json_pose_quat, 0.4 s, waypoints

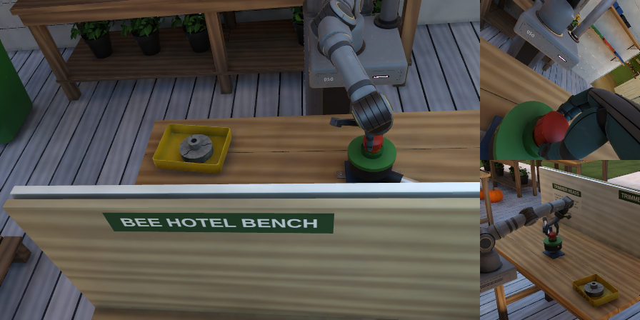R 513 48 134, 0 0 -100, -91 41 0, 38, tips 13 14 104, 18 65 105, 3 64 105. Base. Camera 1263 -109 918, -65 -16 -74, -9 99 -13
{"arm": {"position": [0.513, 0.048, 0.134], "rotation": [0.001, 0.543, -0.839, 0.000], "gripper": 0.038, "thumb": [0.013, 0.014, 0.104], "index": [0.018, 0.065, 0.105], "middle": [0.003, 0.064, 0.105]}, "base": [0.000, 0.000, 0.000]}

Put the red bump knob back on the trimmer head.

{"arm": {"position": [0.513, 0.048, 0.124], "gripper": 0.023, "thumb": [0.014, 0.030, 0.101], "index": [0.018, 0.054, 0.103], "middle": [0.004, 0.058, 0.103]}}
